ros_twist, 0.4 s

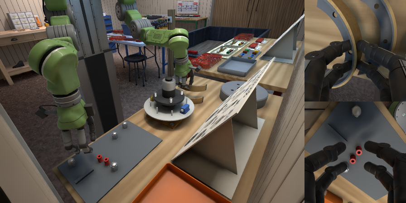R 438 -399 94, 0 0 -100, -71 71 0, 26, tips 18 -21 146, 18 21 147, -18 22 146, -18 -22 146. L 470 161 68, 1 34 -94, -3 -94 -34, 1, tips 19 9 146, 18 -9 147, -18 -9 146, -18 9 146. Base. Camera 828 -533 450, -55 65 -53, 78 63 -5

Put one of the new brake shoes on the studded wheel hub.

right_twist: {linear: {x: 0.000, y: 0.000, z: 0.000}, angular: {x: 0.00, y: 0.00, z: 0.00}}
right_gripper: {position: 0.026}
right_thumb: {thumb_x: 0.000, thumb_y: 0.000, thumb_z: 0.000}
right_index: {index_x: 0.000, index_y: 0.000, index_z: 0.000}
right_middle: {middle_x: 0.000, middle_y: 0.000, middle_z: 0.000}
right_ring: {ring_x: 0.000, ring_y: 0.000, ring_z: 0.000}
left_twist: {linear: {x: 0.006, y: -0.129, z: 0.197}, angular: {x: 0.00, y: 0.00, z: 0.00}}
left_gripper: {position: 0.000}
left_thumb: {thumb_x: 0.000, thumb_y: 0.000, thumb_z: 0.000}
left_index: {index_x: 0.000, index_y: 0.000, index_z: 0.000}
left_middle: {middle_x: 0.000, middle_y: 0.000, middle_z: 0.000}
left_ring: {ring_x: 0.000, ring_y: 0.000, ring_z: 0.000}
cmd_vel: {linear: {x: 0.000, y: 0.000}, angular: {z: 0.000}}
